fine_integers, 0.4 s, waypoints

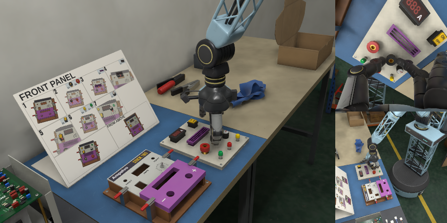R 674 -54 48, 0 1 -100, 21 -98 0, 26, tips 0 -26 176, 30 120 161, 0 23 178, -30 120 161. Camera 592 814 621, 23 -85 -48, -97 -22 -7
67442,-5427,4754,-31184,-3320,-80,2566,0,-2559,17555,3034,12017,16104,0,2337,17779,-3034,12022,16099

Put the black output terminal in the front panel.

67437,-5363,6775,-31015,-4603,-72,897,0,-1148,17150,3034,10783,16993,0,342,17076,-3034,10788,16989
